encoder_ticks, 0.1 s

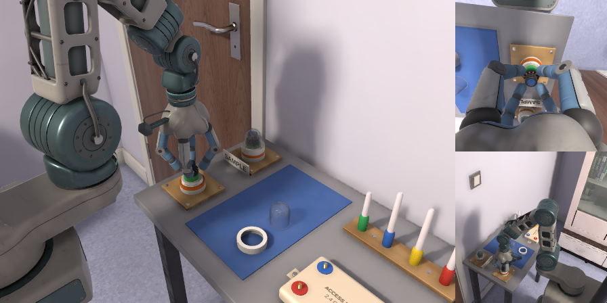R joints -3 -9 4 142 0 34 -36, 464 58 73, 0 0 -100, 67 74 0, 36, tips 0 -28 158, 27 0 157, 0 27 157, -28 0 157. Torso joints 524. Camera 75 -551 591, 52 64 -56, 75 -66 -4
2015,1946,2092,3665,2049,2436,1638,36,0,-28,158,27,0,157,0,27,157,-28,0,157,524

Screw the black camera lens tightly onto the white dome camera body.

2069,1856,2099,3657,2049,2437,1349,36,0,-28,158,28,0,157,0,28,157,-27,0,157,524
